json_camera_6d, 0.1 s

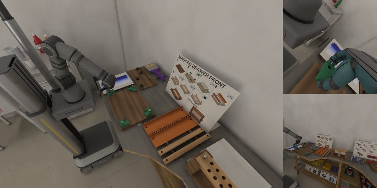R -230 -6 910, 5 71 71, -47 -61 64, 48, tips 13 9 104, 18 69 105, 3 70 105. Base. Camera 703, -5 -71 -71
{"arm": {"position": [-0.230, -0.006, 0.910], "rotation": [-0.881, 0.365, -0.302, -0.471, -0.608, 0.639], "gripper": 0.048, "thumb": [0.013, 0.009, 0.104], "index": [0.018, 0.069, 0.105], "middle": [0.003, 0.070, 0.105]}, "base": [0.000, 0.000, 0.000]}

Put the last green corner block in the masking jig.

{"arm": {"position": [-0.231, -0.005, 0.910], "rotation": [-0.882, 0.362, -0.301, -0.468, -0.608, 0.641], "gripper": 0.033, "thumb": [0.014, 0.029, 0.101], "index": [0.018, 0.055, 0.103], "middle": [0.003, 0.063, 0.104]}, "base": [0.000, 0.000, 0.000]}
